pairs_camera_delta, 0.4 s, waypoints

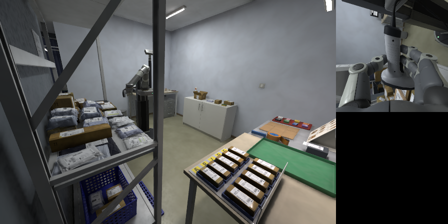R -569 -305 1766, -35 4 94, 23 97 5, 28, tips 0 -22 173, 30 26 180, 0 29 180, -30 51 180. Base. Camera 1434, 3 -95 -31

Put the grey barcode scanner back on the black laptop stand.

position x=+1 y=+0 z=-1 rotation rx=+0.0 ry=-0.1 rz=+0.1 grip=-15 thumb thumb_x=+0 thumb_y=+23 thumb_z=-10 index index_x=+0 index_y=-19 index_z=-6 middle middle_x=+0 middle_y=-20 middle_z=-6 ring ring_x=+0 ring_y=+0 ring_z=+0 | base forward=-41 left=+0 turn_left=-1.2
